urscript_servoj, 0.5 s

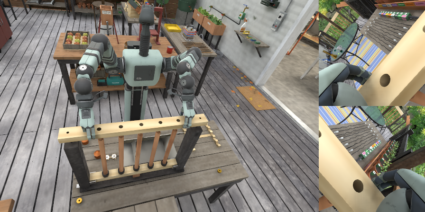R joints 149 11 -16 75 -13 -36 -9, 621 -341 1175, 0 -1 -100, 100 1 0, 52, tips 13 6 105, 20 71 105, 5 71 105, -8 36 47. L joints 135 10 56 69 62 -19 -30, 621 100 1175, 0 0 -100, -100 0 0, 52, tips 13 -7 105, 20 -71 105, 5 -72 105, -8 -36 47. Torso joints 746. Base. Camera 1131 -265 1814, -67 29 -68, 26 95 15
servoj([2.6086, 0.1869, -0.2722, 1.3106, -0.2249, -0.6314, -0.1556]) # right
rq_move(91) # right
set_thumb([0.013, 0.006, 0.105]) # right
set_index([0.020, 0.071, 0.105]) # right
set_middle([0.005, 0.071, 0.105]) # right
set_ring([-0.008, 0.036, 0.047]) # right
servoj([2.3639, 0.1812, 0.9741, 1.1975, 1.0795, -0.3354, -0.5166]) # left
rq_move(91) # left
set_thumb([0.013, -0.007, 0.105]) # left
set_index([0.020, -0.071, 0.105]) # left
set_middle([0.005, -0.072, 0.105]) # left
set_ring([-0.008, -0.036, 0.047]) # left
set_torso([0.746])
set_base([0.000, 0.000, 0.0000])

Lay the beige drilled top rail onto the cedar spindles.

servoj([2.6030, 0.1862, -0.2751, 1.3440, -0.2253, -0.5913, -0.1634]) # right
rq_move(137) # right
set_thumb([0.015, 0.038, 0.098]) # right
set_index([0.019, 0.053, 0.103]) # right
set_middle([0.005, 0.054, 0.101]) # right
servoj([2.3492, 0.1992, 0.9773, 1.2419, 1.0650, -0.2998, -0.4929]) # left
rq_move(137) # left
set_thumb([0.015, -0.039, 0.098]) # left
set_index([0.019, -0.054, 0.104]) # left
set_middle([0.005, -0.055, 0.101]) # left
